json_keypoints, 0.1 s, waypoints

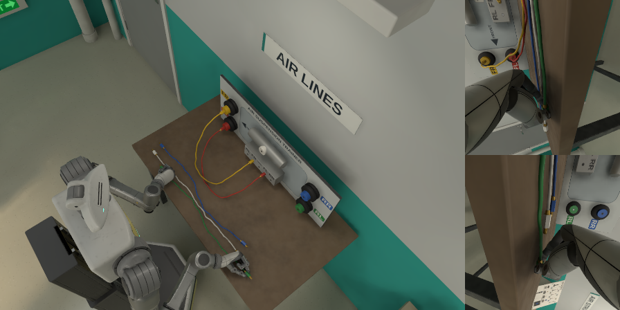R 422 -363 792, 19 -83 -53, 98 22 1, 0, tips 16 38 135, 17 61 137, 7 47 73, -11 44 65. L 401 307 791, 13 84 -52, -99 15 -1, 3, tips 16 -36 134, 17 -62 134, 7 -49 68, -11 -47 60. Base. Camera 131 -603 2493, 31 39 -87, 80 -61 1
{"right": {"points": [398.9, -263.2, 854.8, 411.6, -365.0, 791.6, 431.5, -360.6, 791.8], "thumb": [16.3, 37.5, 135.2], "index": [17.0, 61.3, 136.9], "middle": [7.0, 46.9, 72.9], "ring": [-10.9, 43.7, 64.7]}, "left": {"points": [385.5, 206.2, 854.0, 390.1, 308.9, 791.0, 412.8, 305.4, 791.2], "thumb": [16.2, -36.3, 133.8], "index": [17.2, -62.1, 134.2], "middle": [7.5, -48.9, 67.8], "ring": [-10.9, -46.7, 60.5]}, "base": [0.0, 0.0, 0.000]}

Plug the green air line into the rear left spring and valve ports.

{"right": {"points": [401.5, -265.1, 856.7, 413.0, -366.2, 792.4, 432.5, -362.0, 792.3], "thumb": [23.5, 88.3, 104.4], "index": [29.1, 9.3, 101.8], "middle": [7.0, 47.9, 68.1], "ring": [-10.9, 45.3, 60.7]}, "left": {"points": [386.4, 206.0, 855.7, 391.7, 307.8, 791.6, 411.5, 304.8, 791.5], "thumb": [23.2, -83.0, 106.9], "index": [27.3, -20.0, 107.2], "middle": [7.5, -49.0, 67.5], "ring": [-10.9, -46.8, 60.5]}}
